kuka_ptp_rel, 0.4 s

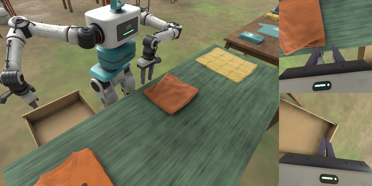R joints 78 146 -100 110 86 -87 -128, -58 -603 887, -30 7 -95, -95 -4 30, 5. L joints 86 -2 -83 93 86 -98 81, 355 -86 943, 0 1 -100, -23 -97 -1, 50. Torso joints 359. Base. Camera 709 -711 1544, -38 59 -71, 82 57 4

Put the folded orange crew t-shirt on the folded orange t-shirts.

R: PTP_REL {A1 -21.72, A2 0.12, A3 -10.65, A4 -0.88, A5 10.06, A6 24.84, A7 -0.67}
R: GRIP(7.5)
L: PTP_REL {A1 -0.05, A2 -0.04, A3 -0.08, A4 0.08, A5 -0.09, A6 0.05, A7 0.12}
SET_torso({t1 1.0})
